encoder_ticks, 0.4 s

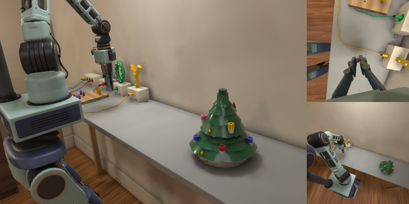R joints -66 25 -41 124 26 40 70, 369 197 124, 1 1 -100, 89 45 1, 12. Torso joints 381. Base. Camera -198 -901 438, 57 76 -32, 78 -62 -8
1299,2330,1577,3456,2345,2498,2840,12,381,0,0,2048

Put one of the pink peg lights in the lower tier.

1409,2285,1528,3523,2325,2476,2768,9,381,0,0,2048
